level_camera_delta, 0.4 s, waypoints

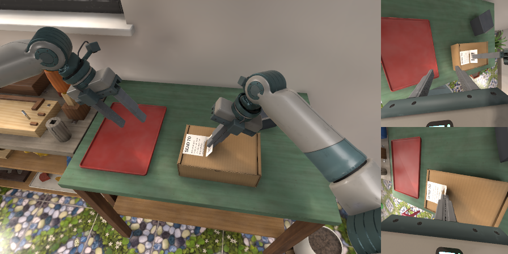R 48 564 401, -42 90 7, 89 43 -14, 0. L -189 475 427, 43 90 2, 89 -43 -14, 70. Camera 665, -2 77 64, 100 3 0

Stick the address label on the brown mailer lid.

R512508497499500499500 L501499499500500500500
